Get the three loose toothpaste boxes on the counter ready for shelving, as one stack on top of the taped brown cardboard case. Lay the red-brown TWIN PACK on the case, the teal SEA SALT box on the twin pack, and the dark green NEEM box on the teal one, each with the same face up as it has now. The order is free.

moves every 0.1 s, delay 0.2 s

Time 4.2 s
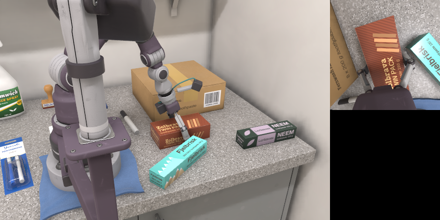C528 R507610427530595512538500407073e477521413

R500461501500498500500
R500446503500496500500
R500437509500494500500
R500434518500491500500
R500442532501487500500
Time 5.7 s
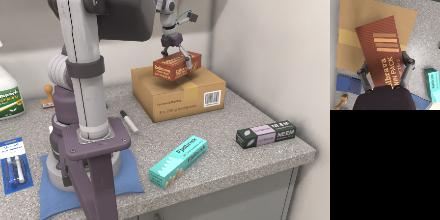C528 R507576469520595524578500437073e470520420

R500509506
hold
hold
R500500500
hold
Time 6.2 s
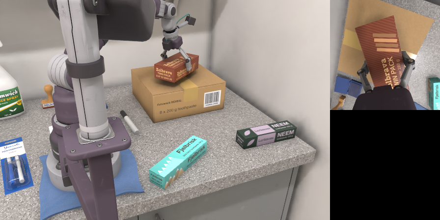C528 R507580476517595527583501444073e472527425

R500501500
R500505500
R500511500500501499500
R500514499
R500514499
R500510499
R500505500
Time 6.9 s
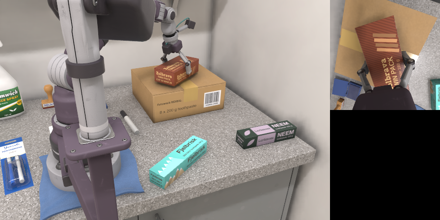C528 R507583476518595527583500444073e472528425

hold
hold
R500499500
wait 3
R500500500500500500518
hold
hold
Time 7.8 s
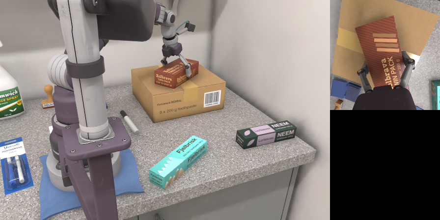C528 R507585476518595527582500443073e472528425

hold
hold
hold
R500499500
R499489498
R498475496
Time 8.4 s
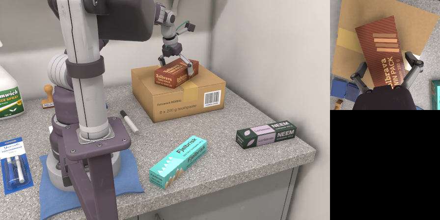C528 R507585476518595527582500443091e472528425

R496464483499501500500
R495461468
R496473451
R497491439500501500500
R498506432499502501500
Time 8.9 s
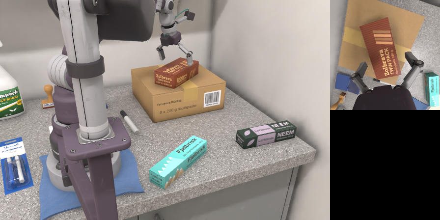C528 R505574470519595526582500443091e470522421

R498515429499502501500
R498518428499502501500
R498519428499502501500
R498518428499502501500
R498518428499502501500
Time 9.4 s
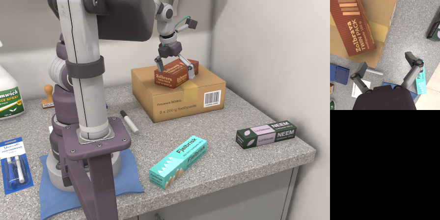C528 R505577443519595526581500441091e464510405

R497518428
R497518428499502501500
R498519428
R498519429499502500500
R498524437499502500500
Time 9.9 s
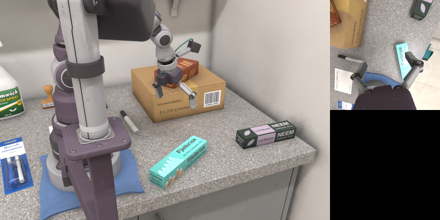C528 R504583417519595525580500440091e461507396

R498528448
R499529465
R499526480
R499518491
hold
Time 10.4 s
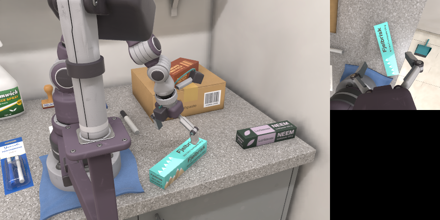C528 R504594393519595525579500438091e469510391

hold
hold
hold
R502509501500500500476
R503519503
R504529504
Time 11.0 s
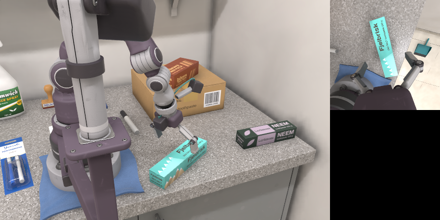C528 R504597391519595524579500438091e474512391

R504532505
R504529504
R503523504
R502514502
hold
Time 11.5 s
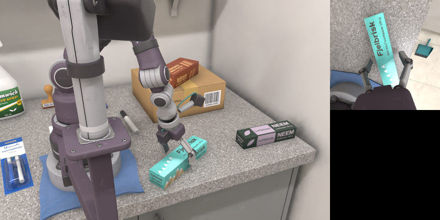C528 R505607393519595524579500438067e482519391

hold
hold
hold
R500500500500500500463
hold
hold
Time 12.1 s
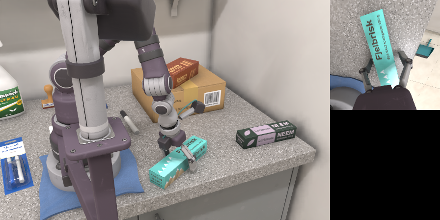C528 R506611393519595524579500438067e485522391

hold
hold
hold
hold
hold
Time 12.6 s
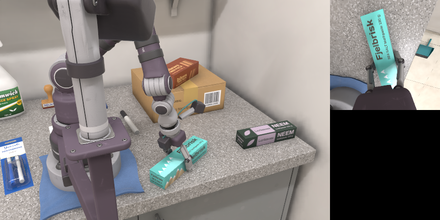C528 R506611393519595524578500438044e485522391

R500492500
R500479500
R500462502
R500447506
R500440516
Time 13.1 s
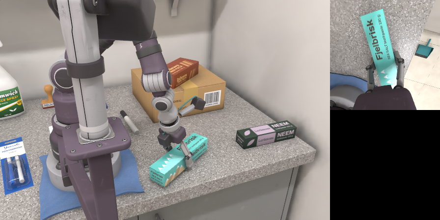C528 R506607393519595524579500438043e483520391

R500440529500499500500
R500448542
R500459554500498500500
R500468562
R500474567501498500500
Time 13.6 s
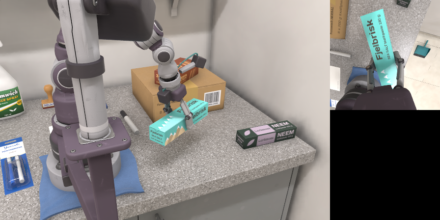C528 R506585403519595524579499439043e464508393

R500476568
R500478569501498500500
R500478570
R500479570501498500500
R500478570
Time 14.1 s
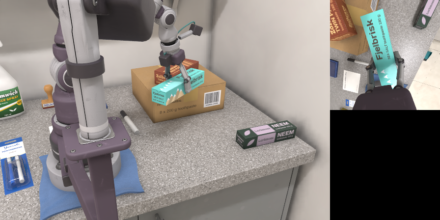C528 R506575426518595524580499440043e460507398

R500479570
R500479569501499500500
R500480568501498500500
R500486563
R499501554
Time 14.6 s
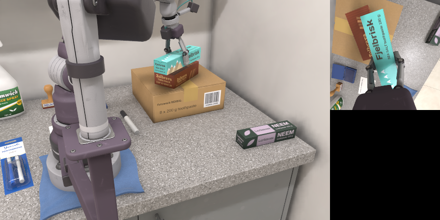C528 R506566457518596524581499442043e466512409

R499514541
R500520525
R501518513
R501512505
hold
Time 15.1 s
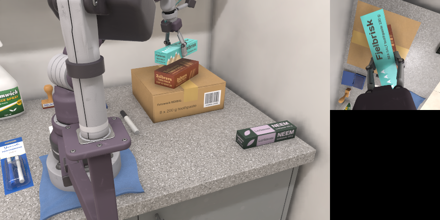C528 R506568475517595525582500443043e471524424

hold
hold
hold
R500505499
R500511499
R500515499501499500500
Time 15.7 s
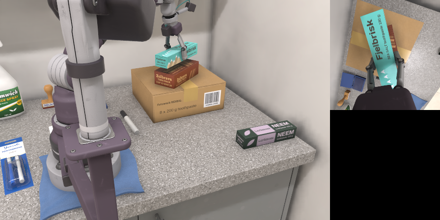C528 R506570476517595525582500443043e471526424

R500514500
R500509500
R500505500500500500500
hold
hold
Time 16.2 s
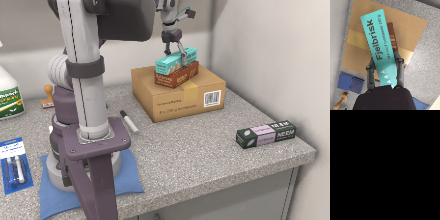C528 R506575476517595526583500444043e471525424

R500501500500500500522
hold
hold
hold
hold
hold
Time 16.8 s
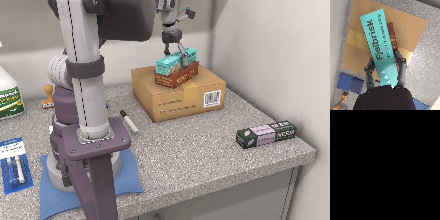C528 R506575476517595526583500444054e471525424

R500497499
R499485498500501500500
R500471494501502499500
R508461483502506497500
R520460471504510494500
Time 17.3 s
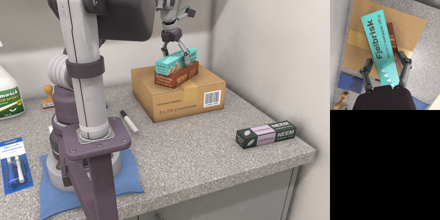C528 R506573475517595526582500443065e471525424

R534475459505515492500
R544493453507517491500
R549507449507518490500
R551513448507519490500
R552515447507518490500
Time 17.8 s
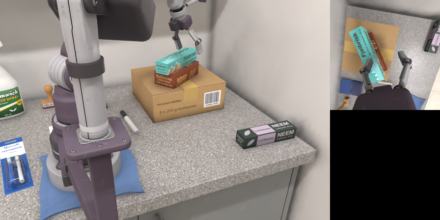C528 R515562464528592528574498433065e469517415

R553515447507518491500
R553515447506517491500
R552516447506517491500
R551520448506516491500
R549525450506515492500
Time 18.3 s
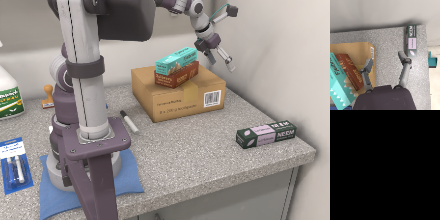C528 R538568441548583527552497415065e474515407

R544537456505513493500
R537547463504511494500
R526555474503508495500
R516555484
R508546492
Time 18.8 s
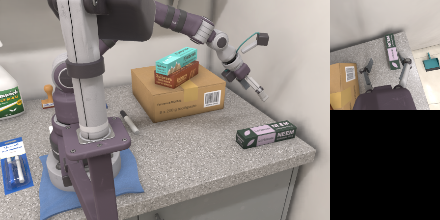C528 R556581423561576523535500406065e484523402

R503534497500501499500
R500520499
hold
hold
hold
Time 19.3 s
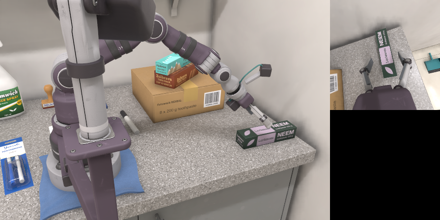C528 R559596420563574522532500405065e491533402

hold
R505510502
R510520504
R515529506
R516533507
R515530506
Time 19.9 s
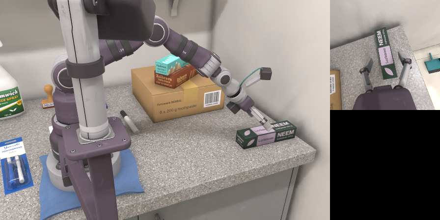C528 R560599420563574522532500405065e492536402

R512524504
R507515502
hold
hold
hold
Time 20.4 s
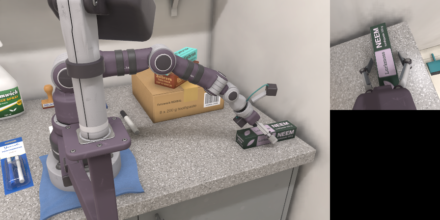C528 R565610422563575522532500405065e495551403

hold
R500500500500500500463
hold
hold
hold
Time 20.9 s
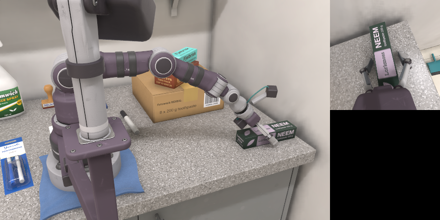C528 R566611422563574522532500405063e495552403

hold
hold
hold
hold
R500498500
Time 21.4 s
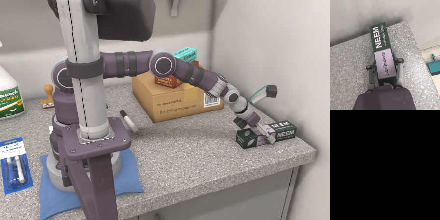C528 R566611422563574522532500405041e495552403

R500487501
R498474503500499500500
R489461511500495500500
R478455520500492500500
R467455529500488500500
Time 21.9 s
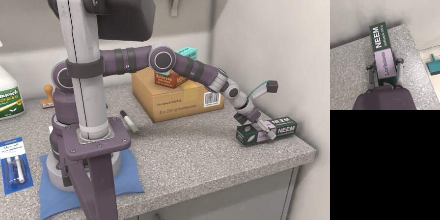C528 R565606423563574522533500406041e495549403

R461458534500486500500
R457462538500485500500
R456463539500484500500
R455464540500484500500
R455464540500485500500
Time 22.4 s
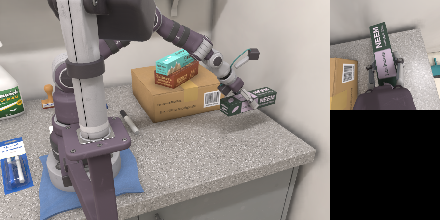C528 R552589435559574532548500412041e488529406

R455464540500485501500
R455464540500486501500
R456463539500486500500
R456464540500486500500
R456463540500487500500
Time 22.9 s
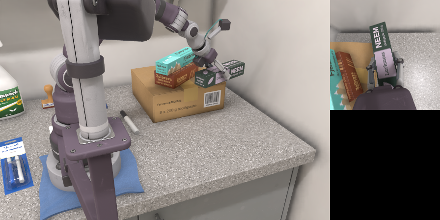C528 R534574450551575543565500424041e476517408

R455464540500487500500
R455464539501488500500
R456467539501488500500
R461481534501489500500
R469497528500491500500
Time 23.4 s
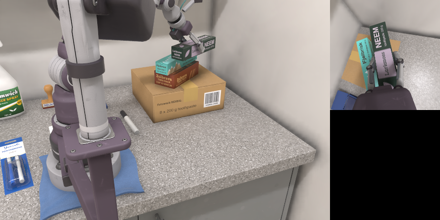C528 R516560466543574551577500436041e466511408

R480510518
R489515509
R496512503
hold
hold
